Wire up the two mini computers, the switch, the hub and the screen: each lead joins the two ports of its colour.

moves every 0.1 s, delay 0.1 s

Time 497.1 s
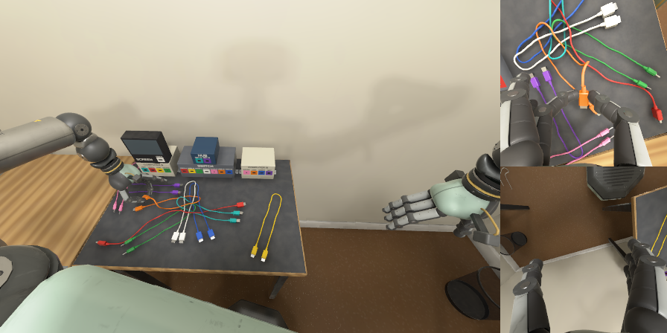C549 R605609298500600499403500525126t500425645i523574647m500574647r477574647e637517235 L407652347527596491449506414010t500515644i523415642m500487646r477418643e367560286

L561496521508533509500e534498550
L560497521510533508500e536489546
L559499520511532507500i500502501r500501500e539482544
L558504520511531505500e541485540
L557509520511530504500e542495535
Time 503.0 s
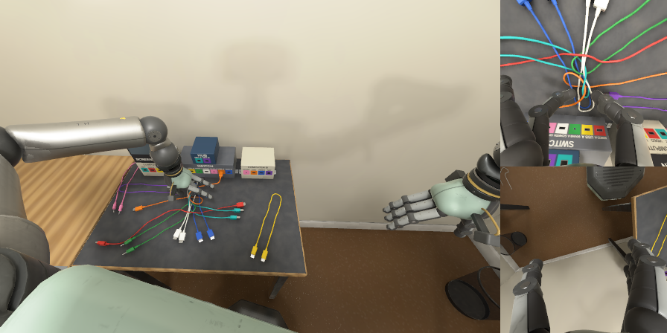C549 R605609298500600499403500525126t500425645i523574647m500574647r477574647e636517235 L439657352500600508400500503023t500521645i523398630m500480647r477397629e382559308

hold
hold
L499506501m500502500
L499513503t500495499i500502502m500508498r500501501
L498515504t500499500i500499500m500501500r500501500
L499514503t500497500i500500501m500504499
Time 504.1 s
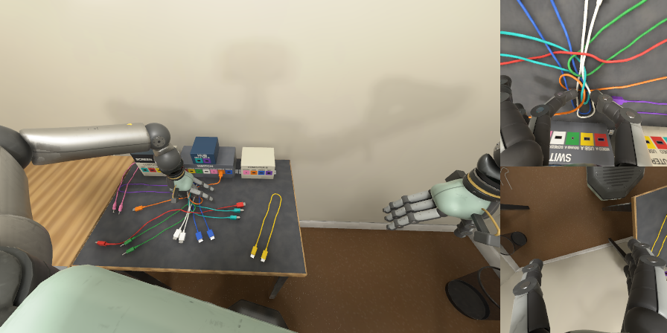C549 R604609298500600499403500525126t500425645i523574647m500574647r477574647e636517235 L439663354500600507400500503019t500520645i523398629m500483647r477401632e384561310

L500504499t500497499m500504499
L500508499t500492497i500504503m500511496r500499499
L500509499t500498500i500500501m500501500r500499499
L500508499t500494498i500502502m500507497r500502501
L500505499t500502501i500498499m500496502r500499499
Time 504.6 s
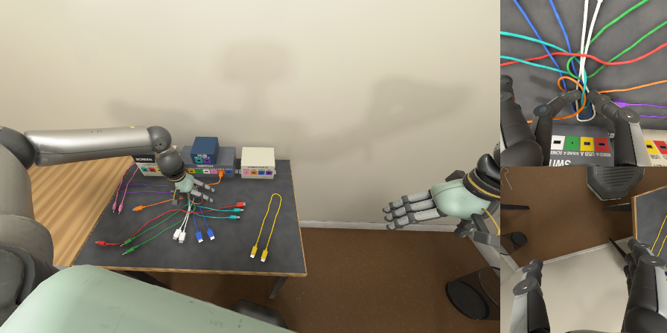C549 R604609298500600499403500525126t500425645i523574647m500574647r477574647e636517235 L439666354500600507400500503008t500515644i523399630m500490645r477399630e385562310

hold
hold
L500499499
hold
Lt500497500m500503500
Lt500496500m500505500
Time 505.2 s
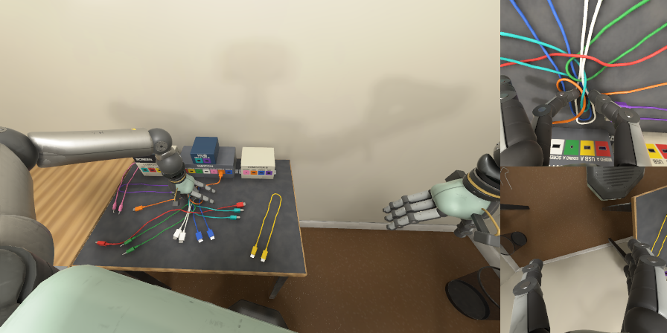C549 R604609298500600499403500525126t500425645i523574647m500574647r477574647e636517235 L439668354500600507400500503013t500516645i523397629m500486646r477398629e385563310

Lt500496500
Lt500496500m500505500
Lt500496500m500505500
Lt500496500m500505500
Lt500495500m500506499
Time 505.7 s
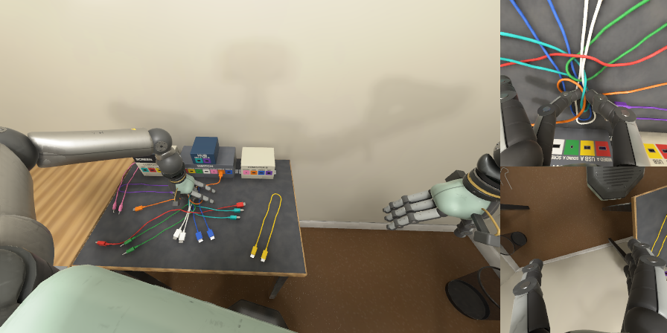C549 R604609298500600499403500525126t500425645i523574647m500574647r477574647e636517235 L439668354500600507400500503003t500512645i523397629m500491647r477398629e385563310

Lt500495500m500507499
Lt500494500m500507499
Lt500497499m500505498
Lt500493497i500501501m500511495r500502502
Lt500489495i500505504m500517492r500506505
Lt500488495i500507506m500518492
Li500506505m500518492r500506505
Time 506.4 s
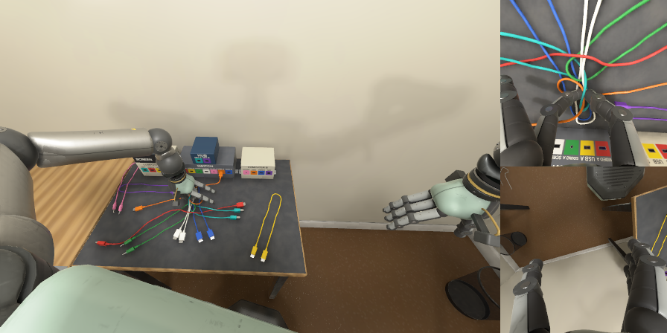C549 R604609298500600499403500525126t500425645i523574647m500574647r477574647e636517235 L439668354500600507400500503000t500509646i523400632m500493648r477401632e385563310

Li500506505r500506505
Li500506505r500507505
Li500507505r500507505
hold
Lr500505503
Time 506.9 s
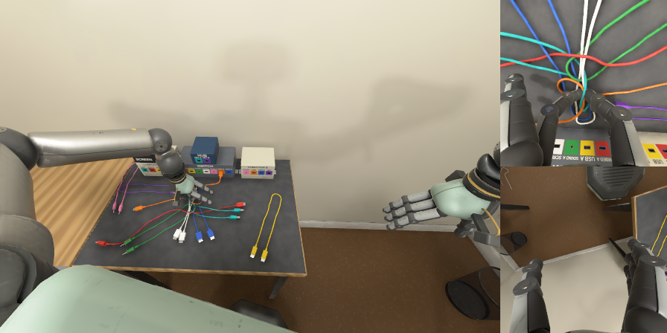C549 R604609298500600499403500525126t500425645i523574647m500574647r477574647e636517235 L439668354500600507400500503000t500509646i523409639m500493648r477410639e385563310

Li500502501
Li500502501
L495498497i500502501r500504502
L485497494i500503502
L477496491i500504502r500504502e487493487
L472496489r500503502e483493482
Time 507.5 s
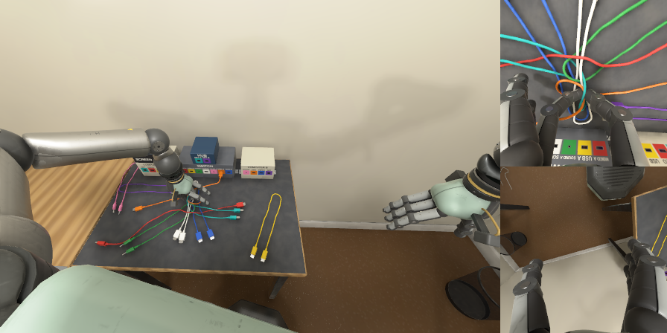C549 R604609298500600499403500525126t500425645i523574647m500574647r477574647e636517234 L436667353500600507400500503000t500509646i523413641m500493648r477416643e382563308

L471497489r500503501
L469500487i500502501
L466501485i500503501
L464502483r500502501
L464502483499499501500i500503501m500524489
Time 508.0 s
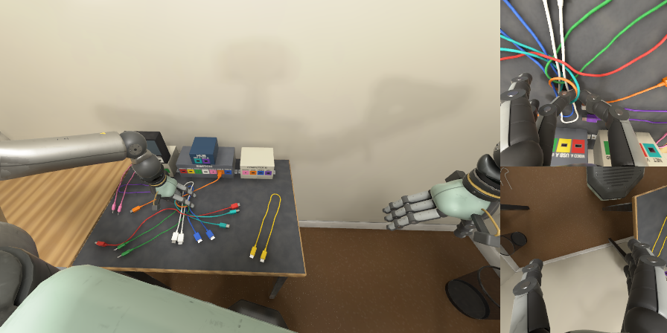C549 R604609298500600499403500525126t500425645i523574647m500574647r477574647e636517234 L422666349501600508400501503000t500500642i523418644m500487650r477420644e373560297

L466501484i500503501r500502501
L478499491
hold
L500500500
hold
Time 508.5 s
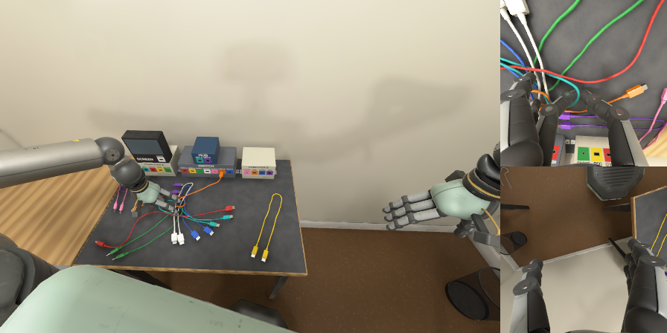C549 R605609298500600499403501525126t500425645i523574647m500574647r477574647e637517235 L411667344500600508400500502000t500502643i523422645m500492649r477422645e369560289

hold
hold
hold
hold
L500498499
